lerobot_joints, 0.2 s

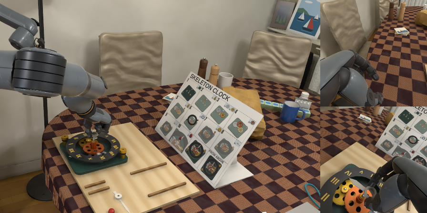R joints 85 92 -103 125 -123 35 -106, 469 -198 110, -3 20 -98, 100 0 -3, 9, tips 17 28 124, 25 65 125, 6 44 68, -13 41 61. L joints 75 94 -83 131 -127 46 -65, 496 167 175, 18 -51 -84, -87 -48 10, 13, tips 16 -26 123, 25 -67 125, 6 -43 74, -13 -40 67. Torso joints 618. Base. Camera -12 -1092 736, 59 68 -44, 79 -61 11
{"right_j1.pos": 84.9, "right_j2.pos": 92.2, "right_j3.pos": -103.0, "right_j4.pos": 125.2, "right_j5.pos": -122.8, "right_j6.pos": 35.2, "right_j7.pos": -106.0, "right_grip.pos": 10, "right_thumb_x.pos": 16.5, "right_thumb_y.pos": 28.5, "right_thumb_z.pos": 124.1, "right_index_x.pos": 25.1, "right_index_y.pos": 64.5, "right_index_z.pos": 125.4, "right_middle_x.pos": 5.6, "right_middle_y.pos": 43.7, "right_middle_z.pos": 68.2, "right_ring_x.pos": -13.3, "right_ring_y.pos": 41.4, "right_ring_z.pos": 61.2, "left_j1.pos": 74.9, "left_j2.pos": 93.8, "left_j3.pos": -82.5, "left_j4.pos": 130.9, "left_j5.pos": -126.7, "left_j6.pos": 46.2, "left_j7.pos": -64.9, "left_grip.pos": 13, "left_thumb_x.pos": 16.3, "left_thumb_y.pos": -25.6, "left_thumb_z.pos": 123.4, "left_index_x.pos": 25.3, "left_index_y.pos": -66.9, "left_index_z.pos": 125.0, "left_middle_x.pos": 5.6, "left_middle_y.pos": -43.3, "left_middle_z.pos": 74.4, "left_ring_x.pos": -13.1, "left_ring_y.pos": -40.3, "left_ring_z.pos": 66.7, "t1.pos": 617.8, "forward.pos": 0.0, "left.pos": 0.0, "turn_left.pos": 0.0}

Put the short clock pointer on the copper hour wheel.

{"right_j1.pos": 86.3, "right_j2.pos": 90.4, "right_j3.pos": -106.5, "right_j4.pos": 122.1, "right_j5.pos": -119.4, "right_j6.pos": 30.1, "right_j7.pos": -113.7, "right_grip.pos": 0, "right_thumb_x.pos": 17.6, "right_thumb_y.pos": 35.4, "right_thumb_z.pos": 122.2, "right_index_x.pos": 24.2, "right_index_y.pos": 58.2, "right_index_z.pos": 123.1, "right_middle_x.pos": 5.6, "right_middle_y.pos": 43.7, "right_middle_z.pos": 67.9, "right_ring_x.pos": -13.3, "right_ring_y.pos": 41.4, "right_ring_z.pos": 60.2, "left_j1.pos": 74.9, "left_j2.pos": 93.8, "left_j3.pos": -82.5, "left_j4.pos": 130.8, "left_j5.pos": -126.7, "left_j6.pos": 46.2, "left_j7.pos": -64.9, "left_grip.pos": 14, "left_thumb_x.pos": 16.4, "left_thumb_y.pos": -25.5, "left_thumb_z.pos": 123.5, "left_index_x.pos": 24.7, "left_index_y.pos": -67.0, "left_index_z.pos": 125.0, "left_middle_x.pos": 5.6, "left_middle_y.pos": -43.3, "left_middle_z.pos": 74.5, "left_ring_x.pos": -13.1, "left_ring_y.pos": -40.3, "left_ring_z.pos": 66.8, "t1.pos": 617.5, "forward.pos": -0.1, "left.pos": 0.0, "turn_left.pos": 0.0}
